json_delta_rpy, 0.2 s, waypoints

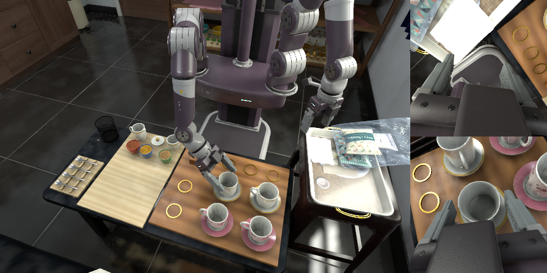R 457 82 89, 15 71 -69, 98 -21 -1, 82. L 231 333 223, 0 0 -100, 65 -76 0, 78. Base. Camera 937 179 822, -64 -23 -73, -33 94 -1

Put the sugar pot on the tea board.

{"right": {"position": {"x": -6.6, "y": -19.1, "z": 25.1}, "rotation": {"roll": -0.5, "pitch": 0.1, "yaw": 0.0}, "grip": 0.79}, "left": {"position": {"x": -0.1, "y": 0.0, "z": 0.1}, "rotation": {"roll": -0.1, "pitch": 0.1, "yaw": 0.0}}, "base": {"forward": 0.0, "left": 0.1, "turn_left": 0.0}}
